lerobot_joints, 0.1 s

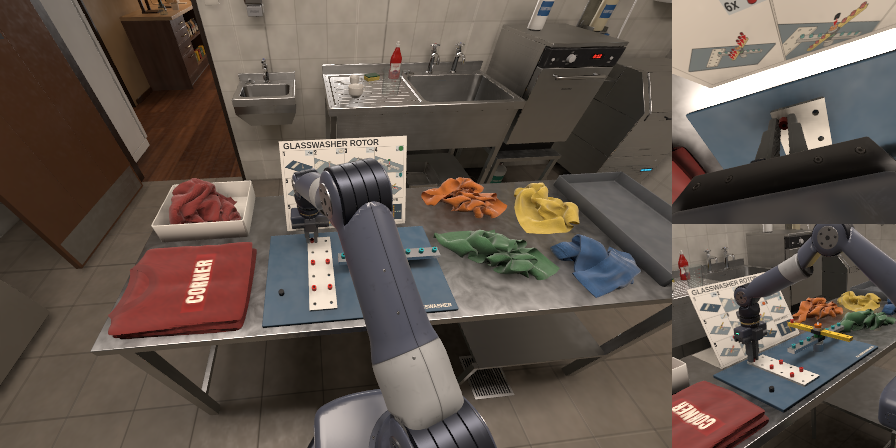R joints -16 61 56 0 63 16, 629 166 36, 0 0 -100, 0 -100 0, 14. Torso joints 527. Base. Head -6 45. Camera 23 146 705, 70 -7 -71, -10 -100 0
{"j1.pos": -16.2, "j2.pos": 60.7, "j3.pos": 55.9, "j4.pos": 0.2, "j5.pos": 63.1, "j6.pos": 16.2, "grip.pos": 12, "t1.pos": 527.4, "forward.pos": 0.0, "left.pos": 0.0, "turn_left.pos": 0.0, "pan.pos": -5.5, "tilt.pos": 45.0}

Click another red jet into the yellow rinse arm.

{"j1.pos": -16.2, "j2.pos": 60.7, "j3.pos": 55.9, "j4.pos": 0.2, "j5.pos": 63.0, "j6.pos": 16.2, "grip.pos": 0, "t1.pos": 527.4, "forward.pos": 0.0, "left.pos": -0.1, "turn_left.pos": 0.0, "pan.pos": -5.5, "tilt.pos": 45.0}
